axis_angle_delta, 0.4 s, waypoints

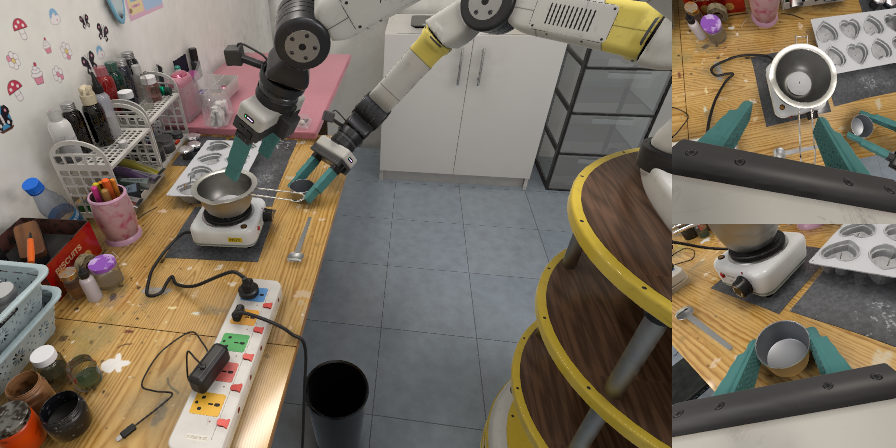R 806 -266 22, 58 60 -55, 72 -70 0, 58. L 833 -48 223, 47 -18 -87, -36 -93 0, 80. Camera 565 594 590, 14 -79 -60, -99 -16 -3

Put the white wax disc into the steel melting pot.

right position: 0.0 0.0 0.0; gripper: 5.4
left position: 0.2 0.0 0.0
